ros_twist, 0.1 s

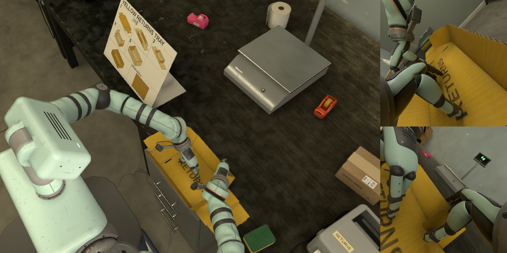R 532 -63 839, 23 24 -94, 83 47 32, 60, tips 15 -10 102, 13 89 104, 5 37 62. L 452 24 811, 1 0 -100, -13 99 0, 60, tips 13 11 102, 13 -88 104, 5 -37 63. Base. Camera 87 -472 2062, 32 44 -84, 81 -59 0

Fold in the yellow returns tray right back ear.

right_twist: {linear: {x: -0.072, y: 0.001, z: 0.003}, angular: {x: 0.12, y: -0.20, z: -0.02}}
right_gripper: {position: 0.057}
right_thumb: {thumb_x: -0.011, thumb_y: 0.022, thumb_z: 0.009}
right_index: {index_x: 0.000, index_y: 0.000, index_z: 0.000}
right_middle: {middle_x: 0.000, middle_y: 0.000, middle_z: 0.000}
left_twist: {linear: {x: 0.000, y: 0.000, z: 0.000}, angular: {x: 0.00, y: 0.00, z: 0.00}}
left_gripper: {position: 0.045}
left_thumb: {thumb_x: 0.000, thumb_y: 0.000, thumb_z: 0.000}
left_index: {index_x: 0.000, index_y: 0.000, index_z: 0.000}
left_middle: {middle_x: 0.000, middle_y: 0.000, middle_z: 0.000}
cmd_vel: {linear: {x: 0.000, y: 0.000}, angular: {z: 0.00}}
